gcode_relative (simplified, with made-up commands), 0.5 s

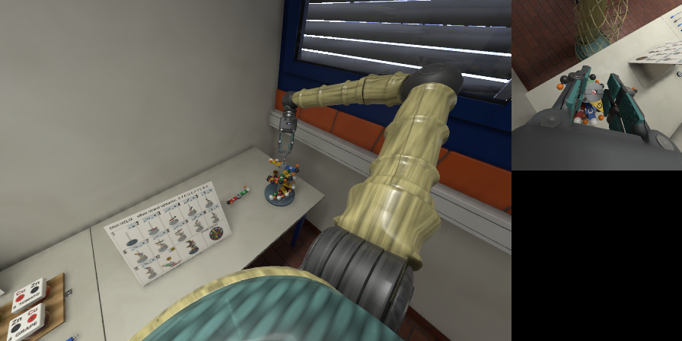R 521 -619 349, -39 51 -77, 79 62 1, 32. Base. Head -42 43. Camera 112 -61 841, 54 -49 -68, -67 -74 0

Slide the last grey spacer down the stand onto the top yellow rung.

G91 G1 X-2.1 Y-9.1 Z-9.5 A0.0 B0.0 C0.0 S0.1
